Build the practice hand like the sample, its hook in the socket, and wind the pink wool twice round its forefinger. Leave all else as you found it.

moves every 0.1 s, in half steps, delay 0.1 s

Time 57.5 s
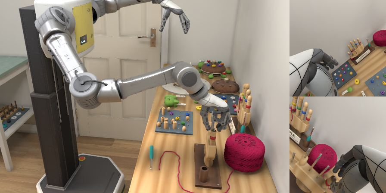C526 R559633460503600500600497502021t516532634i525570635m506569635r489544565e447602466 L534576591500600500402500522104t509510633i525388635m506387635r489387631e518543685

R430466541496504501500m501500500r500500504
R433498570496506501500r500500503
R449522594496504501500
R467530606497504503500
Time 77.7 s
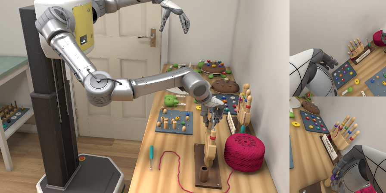C526 R566652495503600502586497552013t516535634i526565636m506563636r489547560e456604474 L534576591500600500402500522104t509510633i525388635m506387635r489387631e518543685

Rt500500499i500501500m500502500
Rt500499500i500501500
Rt500497500i500503500m500504500
hold
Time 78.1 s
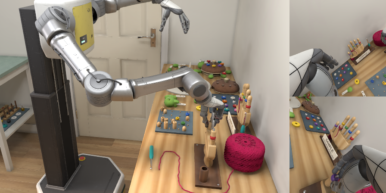C526 R566652495503600502586497552016t516534634i526567636m506565636r489547560e456604474 L533576591500600500402500522104t509510633i525388635m506387635r489387631e518543685

R498484501t500499500m500503500r500499503
R496460501m500502500r500498506
R489450515500506500500r500497507
R476460537500518500500r500498506
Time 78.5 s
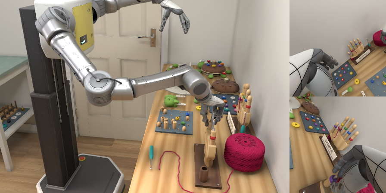C526 R566649495503600501586497552021t515532634i526569636m506569636r489545563e456602473 L534576591500600500402500522104t509510633i525388635m506387635r489387631e518543685

R465486557501530502500r500499505
R458510568501534502500
R458526573501536502500
R457532575499536503500
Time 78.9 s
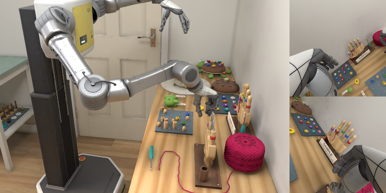C526 R559645505502600501594497535021t515532634i526570636m506569636r489543571e451608473 L533576591500600500402500522104t509510633i525388635m506387635r489387631e518543685

R457530575499536503500
R456530574500536500500
R455530572500536500500
R456530574501536502500
